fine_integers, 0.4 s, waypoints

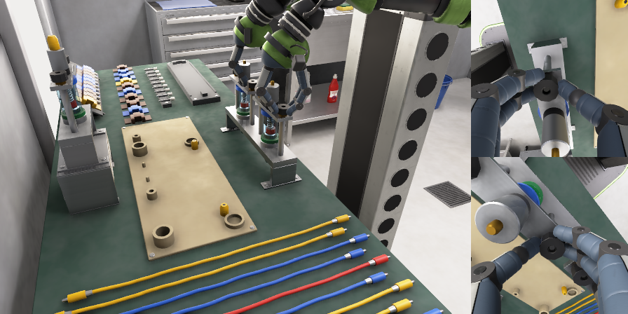R 273 -40 180, 0 -1 -100, -78 63 0, 15, tips 0 -16 144, 12 13 145, -12 18 147. L 279 130 182, 0 0 -100, 96 -26 0, 15, tips 0 16 144, 12 -14 145, -12 -19 146. Base. Camera 605 718 478, -30 -79 -53, -93 36 -2
27275,-4026,18041,13464,-28338,73,1453,0,-1619,14391,1151,1265,14538,-1152,1822,14662,27873,12964,18161,-24955,-19034,-5,1458,0,1552,14425,1152,-1365,14498,-1152,-1867,14640,0,0,0

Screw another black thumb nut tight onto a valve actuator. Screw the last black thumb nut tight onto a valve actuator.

27420,-3653,18241,13193,-28505,74,281,0,-1720,14391,1152,1228,14623,-1152,1713,14651,27801,12777,18361,-25017,-18990,35,132,0,1651,14424,1151,-1265,14498,-1151,-1764,14640,4,-20,4
